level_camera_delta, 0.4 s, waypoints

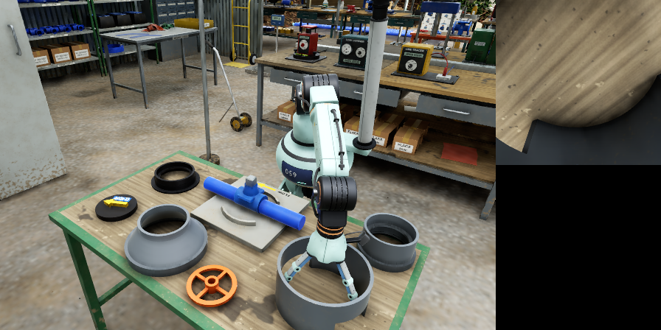R 188 656 596, -1 100 -2, -35 -2 -94, 142, tips 0 -100 133, 85 50 139, -84 46 141. Base. Camera 732, 0 49 87, 100 -1 0

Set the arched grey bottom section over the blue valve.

R500478500502500499500t500472474i529515463m470521459 B500500500
